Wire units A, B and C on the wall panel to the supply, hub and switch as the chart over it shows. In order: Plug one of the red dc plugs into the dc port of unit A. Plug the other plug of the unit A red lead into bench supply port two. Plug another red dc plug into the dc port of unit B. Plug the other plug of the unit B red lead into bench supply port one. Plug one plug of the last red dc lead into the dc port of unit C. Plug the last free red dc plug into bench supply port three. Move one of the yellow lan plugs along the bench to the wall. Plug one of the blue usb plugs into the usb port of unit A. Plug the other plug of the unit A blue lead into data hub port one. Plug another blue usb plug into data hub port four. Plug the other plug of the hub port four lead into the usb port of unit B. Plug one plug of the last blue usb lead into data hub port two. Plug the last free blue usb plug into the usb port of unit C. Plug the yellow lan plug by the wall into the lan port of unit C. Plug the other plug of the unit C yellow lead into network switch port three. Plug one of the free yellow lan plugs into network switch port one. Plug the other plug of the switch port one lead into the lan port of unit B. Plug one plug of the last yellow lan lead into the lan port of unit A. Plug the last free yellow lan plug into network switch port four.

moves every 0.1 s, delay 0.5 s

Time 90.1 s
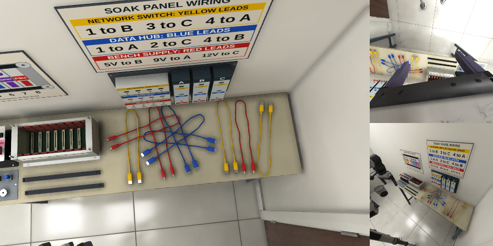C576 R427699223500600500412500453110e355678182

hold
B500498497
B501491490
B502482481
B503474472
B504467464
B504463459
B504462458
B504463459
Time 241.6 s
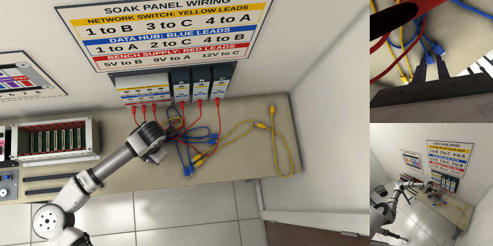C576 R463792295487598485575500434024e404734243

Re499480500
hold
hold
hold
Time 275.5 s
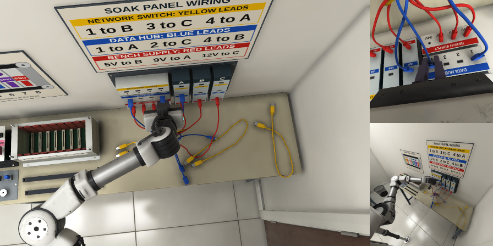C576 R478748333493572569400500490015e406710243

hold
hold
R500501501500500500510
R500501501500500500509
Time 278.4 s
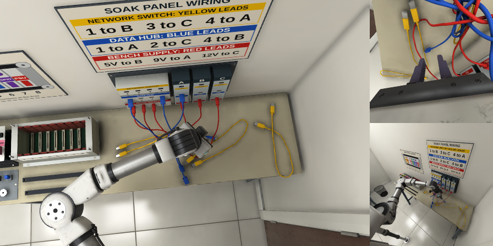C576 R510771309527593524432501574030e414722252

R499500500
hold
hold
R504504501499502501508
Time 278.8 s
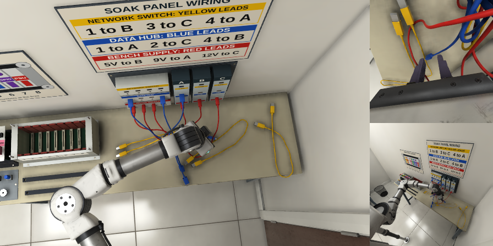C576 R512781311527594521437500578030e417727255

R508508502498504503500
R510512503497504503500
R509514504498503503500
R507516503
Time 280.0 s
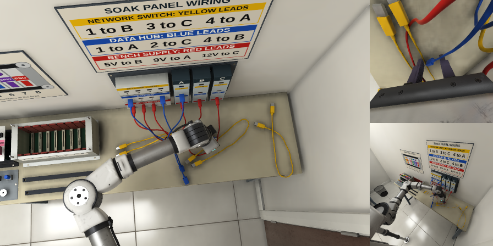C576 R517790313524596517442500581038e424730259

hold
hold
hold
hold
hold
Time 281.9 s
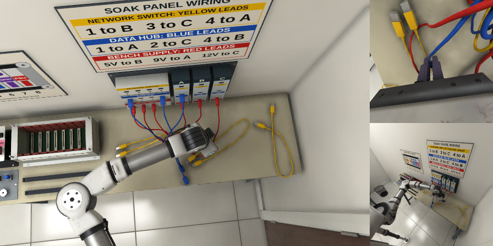C576 R515784309524595519439500579008e420727257

R495480514519484518500e530459513
R496483511521485526500e547454518
R498481509521486532500e561456521
R498479510520487535500
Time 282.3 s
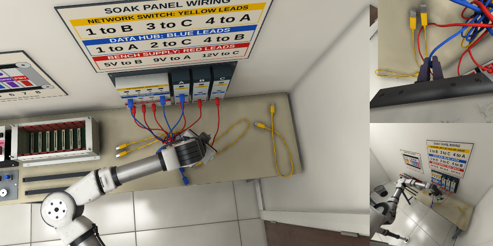C576 R511769306523592533421498562008e414721252

R498476512517488537500
R497475512514488538500
R497476513511489539500
R497480515508489540500e568495504
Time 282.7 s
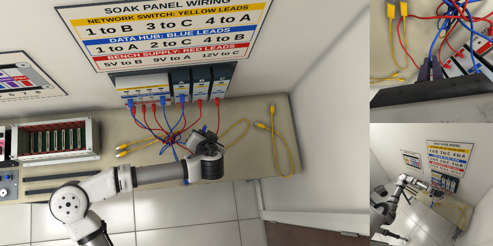C576 R509761311488580559416461537008e424705256

R497486517504490538500e567493497
R498489518501492533500e562494493
R497492519499494523500e542500495
R497497519499496514500
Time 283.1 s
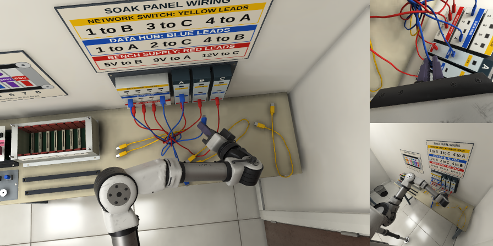C576 R507751316443546568445417510008e453692262

R497501516499499507500
R499501511
R499500505
hold
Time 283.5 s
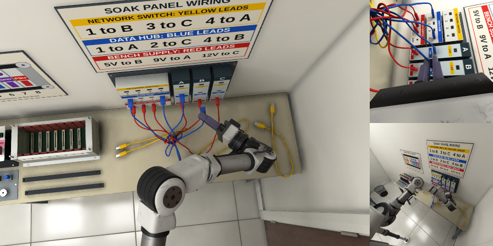C576 R507745324421507561491400500008e480690262

hold
hold
R500500503
R500501506500500501500
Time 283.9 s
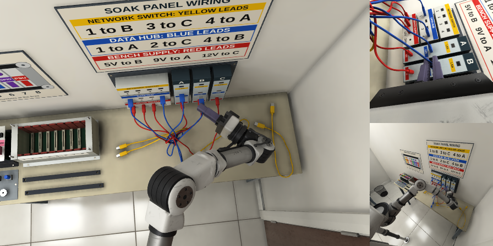C576 R506745329420500560500400501008e486692262

R499501507
R499501506
R499500506
R500500507e497506503
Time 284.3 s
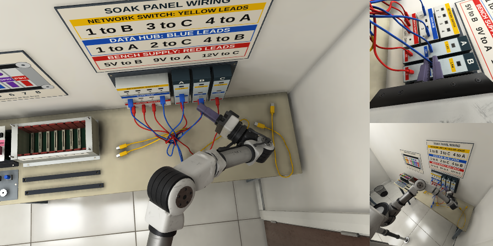C576 R505745330420501560500400501008e486692262

R500501508500501500500e494508504
R499501509e493507504
R498501510500503500500
R498501511
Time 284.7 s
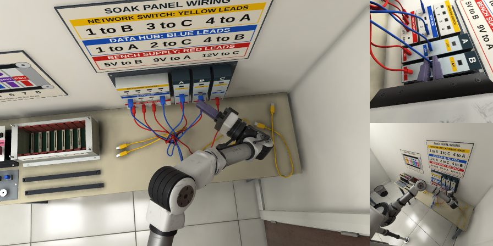C576 R505745332420500560501400501008e486693262

R498501509
hold
R498501508500502500500
hold
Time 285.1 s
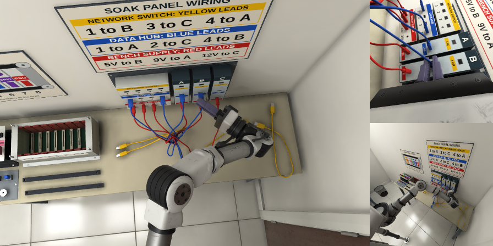C576 R505745334420499560501400500008e485696264

hold
R498501510500503500500
R498501512
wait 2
R498501507500502500500
R499501502500500500500
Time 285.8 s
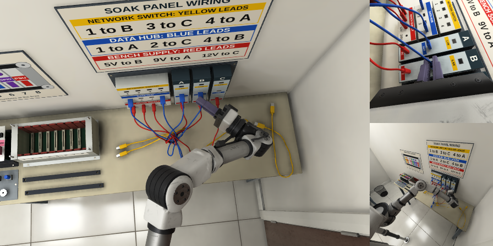C576 R505745335421499561501400500008e485696264

R500501500
R500501499500500500500
hold
hold
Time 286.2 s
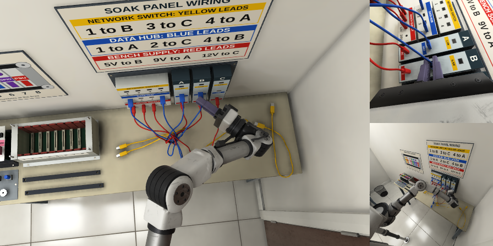C576 R505745335421499561501400501008e485696264

R500501499500499500510
R500501499500499500509
hold
hold
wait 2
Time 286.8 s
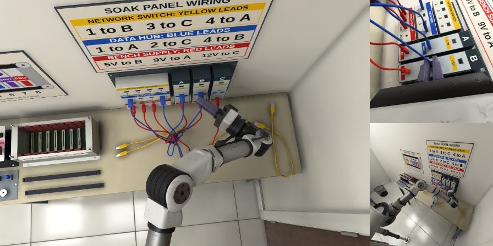C576 R505745335420499561501400500008e485696264

hold
hold
hold
hold
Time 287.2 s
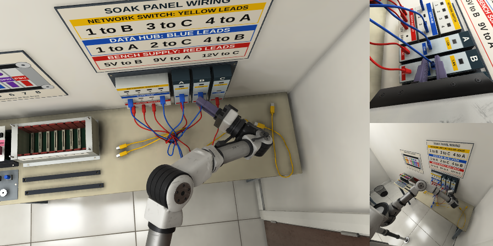C576 R505745335420499560501400500018e485696264

hold
R503500497
R507499493
R512497488e509494495
R515493484e514488492
R514485484500500498500e511481489
R511477485500500495508e504476488
R505477484501500487500e488475490
R500481481502499477500e472477494
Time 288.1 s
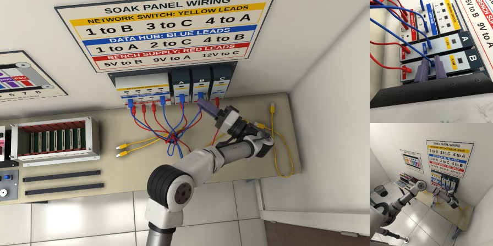C576 R506745333420499560501400500017e486696264

R494491476503498466500e453483498
R491498471504497458500e440488499
R489504469505496455500e431495498
R488509467504494454500e428502496
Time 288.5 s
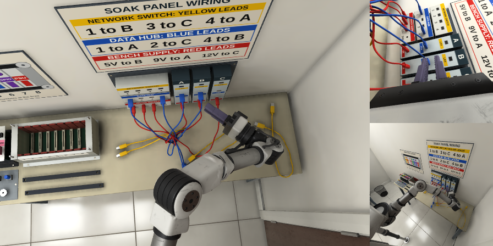C576 R512739327420501560498400500017e490689260

R487517465501492454500e426510493
R485524464499490455500e426518490
R484533463497488459500
R484541462494487464500
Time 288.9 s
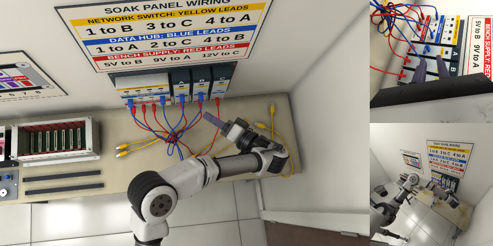C576 R510735317427534559455411496025e472681258

R485548463491487472500
R487553465489487478500
R489554466488488484500
R491552467488490489500e477531494
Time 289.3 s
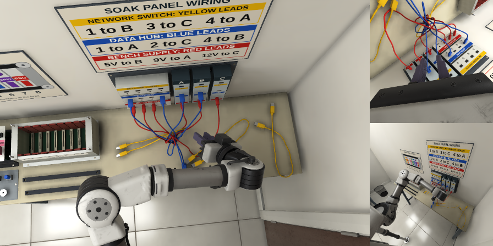C576 R505741302456571555411456487025e442684255

R494545471490493493500e486522496
R496538478492495495500
R497526488
R498516496498499499500
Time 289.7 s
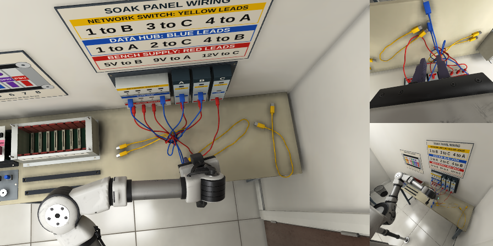C576 R499759287482590540404493472025e420699251

R500507500
hold
R500500500
hold
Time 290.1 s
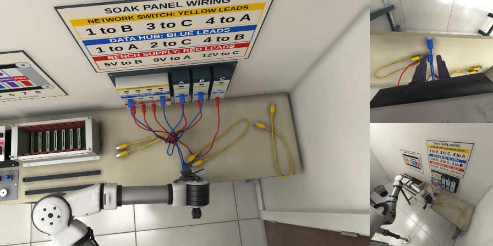C576 R496778275490596525408500461025e413710249

R500499499500499500509
R501495497500493500500
R501491494499485500500
R501487491498474498500
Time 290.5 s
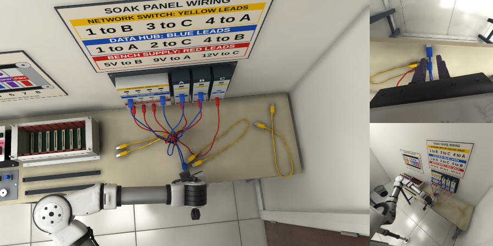C576 R495783274490597523408500461025e412712249

R501485490497464497500
R502487491497457496500
R502491494497454496500
R500495497497453495500
R500497499498453495500
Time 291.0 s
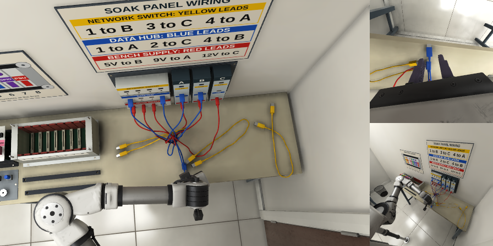C576 R496781273488597522413500451034e413711250

R500499500500452495500
R501501502501452495500
R500502503502453494500
R500502503502453494500
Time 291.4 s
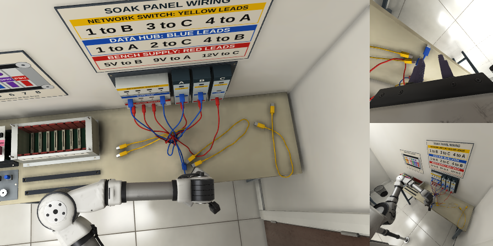C576 R496776269484598509454501411034e416709251

R500503503503453495500
R500503504504453496500e493498493
R500503505504453497500e494497494
R500502505505453497500e497495495
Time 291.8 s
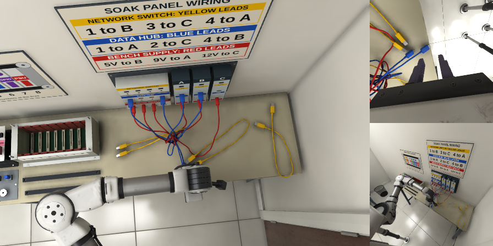C576 R496775269489599498521501402034e415709250

R501502505505453498500
R500503505505455499500
R500507504504463500500
R500511503503473500500
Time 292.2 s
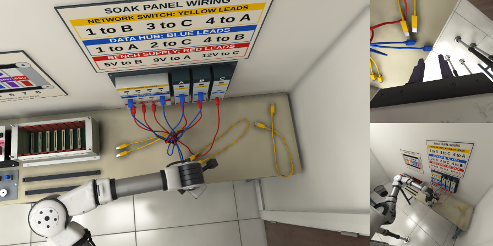C576 R496776271497600498577501437034e411708247

R500511502502484500500
R500510501501493500500
R500506500
hold
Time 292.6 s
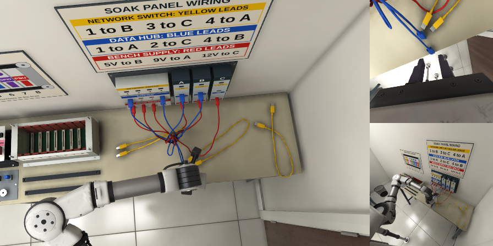C576 R497777273500600504600500498034e410705246

hold
hold
R500507500503500501500
R500515500506500502500
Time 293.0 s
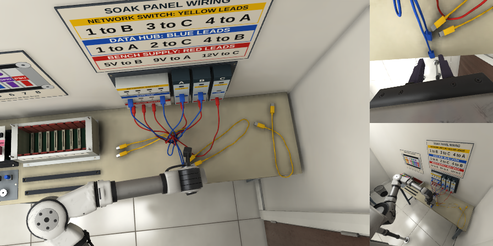C576 R497781274498600507597500525034e412705247

R500520500506501502500
R500520501504501501500
R500517501
R500512501
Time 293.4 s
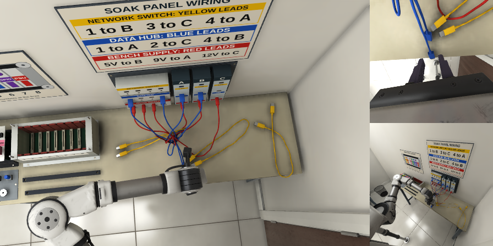C576 R496782274498600507597500525034e412705247

R500506500
R500502500
hold
hold
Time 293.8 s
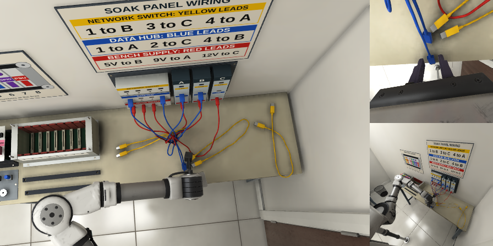C576 R496790274496599514597500524034e413707248

R500500500500500500466
hold
hold
hold
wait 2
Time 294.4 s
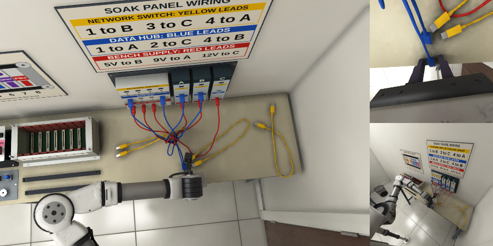C576 R496793274496599514597500524034e413708249

hold
hold
R500500500500500500510
R500500500500500500508
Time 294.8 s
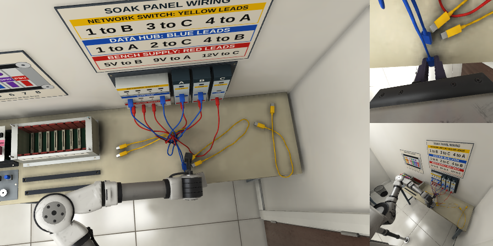C576 R496793274496599514597500524015e413708249

hold
hold
hold
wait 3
R499500504
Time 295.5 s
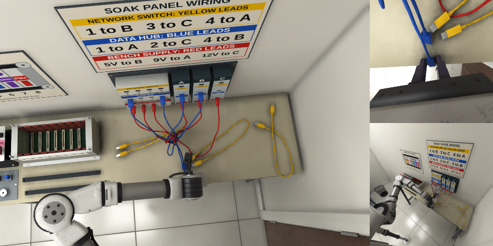C576 R496793274496599514597500524025e413708249

R498500506
R498500505
hold
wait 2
R500500500500500500477
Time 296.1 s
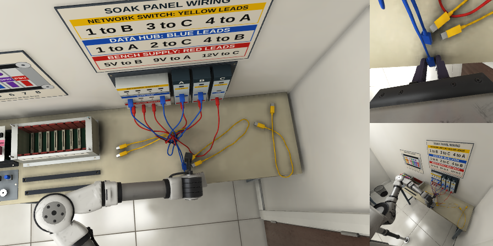C576 R496793275496599514597500524023e413708249

hold
hold
hold
hold
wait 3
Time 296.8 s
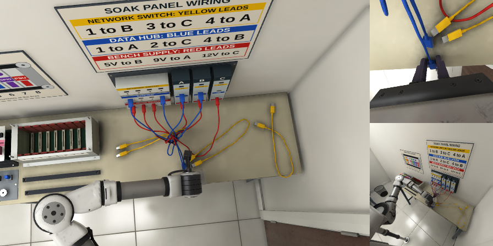C576 R496793276496599514597500524023e413708249

R500495500
R500487500
R499475502500503500500
R497463506499508500500
R494453512497515500500
R491447517495522500500
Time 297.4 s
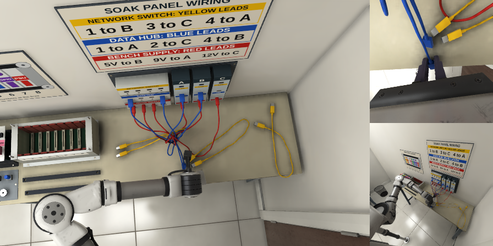C576 R496793276496599514597500524015e413708249

R488447522494529500500e492495490
R486452525493535501500
R484460527492540502500
R484465528492542503500
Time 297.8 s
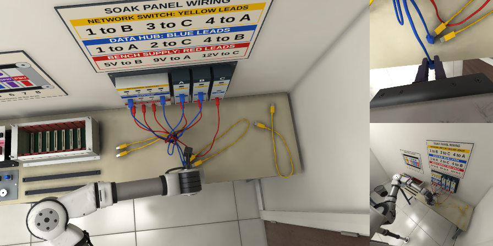C576 R495780278497599514599500517015e412704246

R484471528493543504500
R484476527494543506500
R484480525495543507500
R484482524496542507500
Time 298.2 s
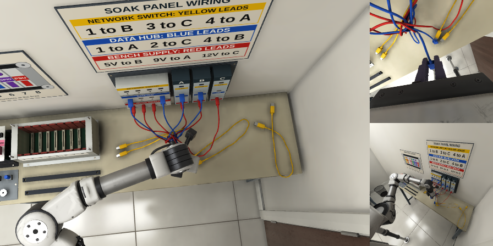C576 R490759287501600505596501473015e409700242

R485485523497542507500
R485488522498543508500
R484491520500543509500
R484493519501543509500
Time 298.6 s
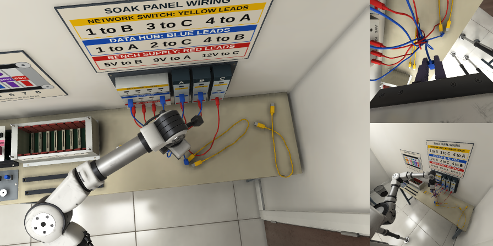C576 R483748298494600496563500423015e413700246

R485496518501542508500
R485499517502542508500
R485501515504543507500
R485503513505543506500
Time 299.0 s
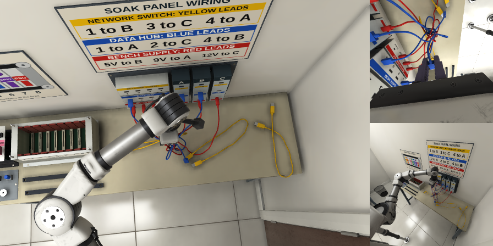C576 R477742308482598499507500400015e419699250

R485507511506542505500
R486511510507541505500e470519479
R487512509507539504500
R488512509506535503500
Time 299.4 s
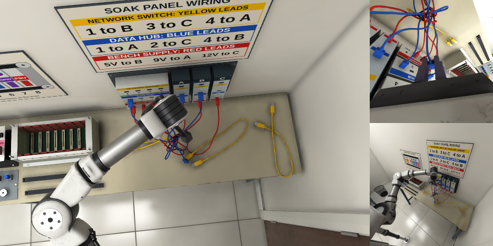C576 R471741315474595515449500414015e418698249

R490510512504526501500
R493507515502516500500
R496503514501507500500
R499501510
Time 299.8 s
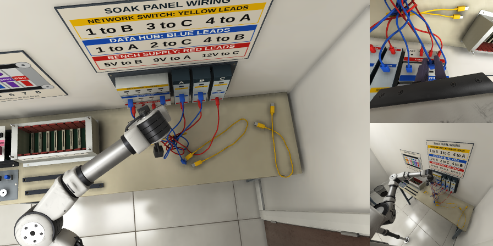C576 R465744320484591537409501458015e407702241

R500500505
R500500502
hold
hold
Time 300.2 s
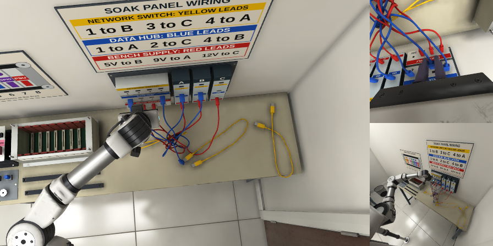C576 R461748325496589545400501490015e400710236

hold
hold
R500500502501501501500
R500500505502501501500
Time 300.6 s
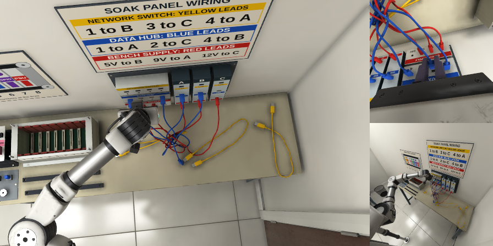C576 R461748327496589546400501491015e400711237

R500500506
R499500506
R499500507
R499500507
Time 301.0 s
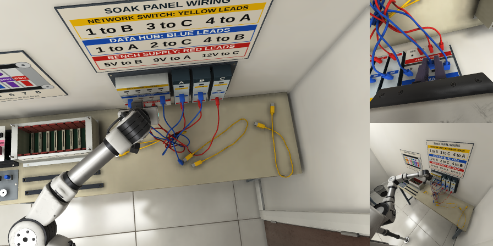C576 R461748327496589546400501491015e400711237

R499500507
R498500508502500500500
R498500510
R498500512503500501500
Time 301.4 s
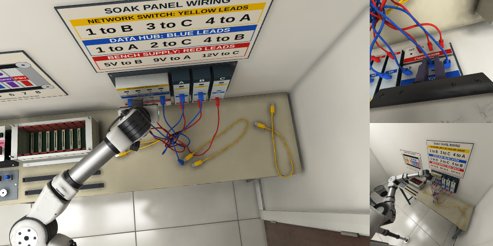C576 R461748330496588547400500491015e401711237

R498500511503500501500
hold
hold
R499500507
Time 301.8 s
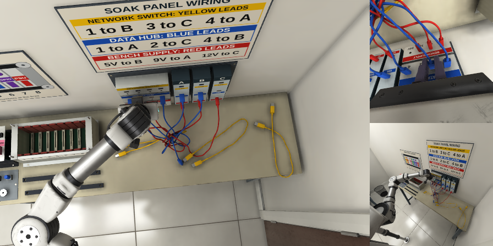C576 R461748331496588547400500491015e402711238

R499500507
R499500509
R498500511503500500500
hold
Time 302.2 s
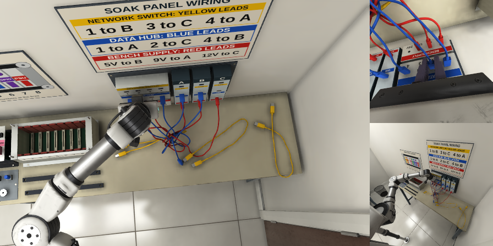C576 R461748333496588548400500492015e402711239

R498500510
R499500506502500500500
R500500501500500500500
R500500499
R500500498
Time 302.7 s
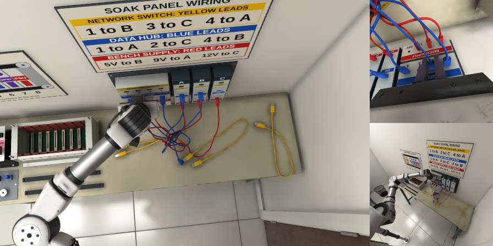C576 R461748333496588548400500492015e402711239

hold
hold
R500500498499500500510
R500500498499500500509
